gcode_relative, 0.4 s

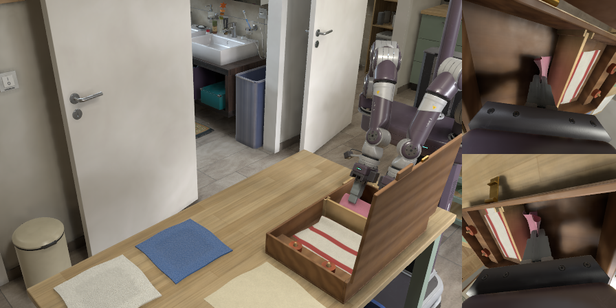R 498 20 72, 44 0 -90, -90 0 -44, 3. L 499 129 70, 44 0 -90, 90 0 44, 2. Base. Camera 1704 683 953, -61 -64 -47, -72 69 0

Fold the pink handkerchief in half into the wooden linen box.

T1 G91 G1 X-17.1 Y0.3 Z-11.4 A-0.2 B3.9 C-0.2 S2.2
T2 G91 G1 X-16.6 Y-0.2 Z-11.4 A0.0 B3.7 C-0.1 S2.2
